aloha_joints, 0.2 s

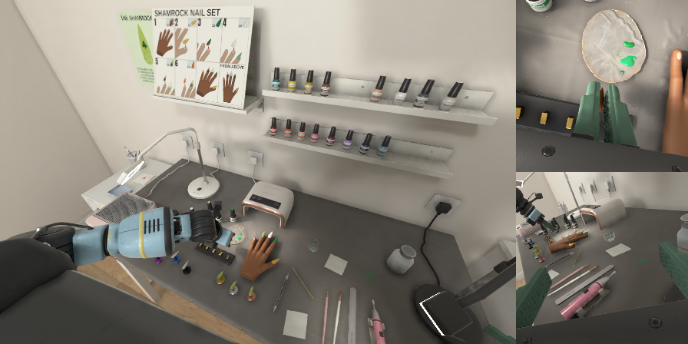R joints -16 47 11 92 -36 61 -102, 345 -383 162, 57 82 -7, 82 -57 -9, 110. L joints 50 51 -68 104 34 -62 -127, 469 279 59, 44 -2 -90, -8 -100 -2, 6. Torso joints 505. Base. Head 19 38. Camera 112 28 693, 75 26 -61, 32 -95 0
[0.867, 0.897, -1.192, 1.815, 0.596, -1.079, -2.218, 0.06, -0.278, 0.826, 0.190, 1.607, -0.621, 1.072, -1.782, 1.00, 0.505, 0.000, 0.000, 0.000, 0.330, 0.661]

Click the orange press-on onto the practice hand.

[0.903, 0.754, -1.197, 1.740, 0.553, -1.169, -2.155, 0.04, -0.278, 0.826, 0.190, 1.607, -0.620, 1.072, -1.782, 1.00, 0.505, 0.000, 0.000, 0.000, 0.328, 0.662]
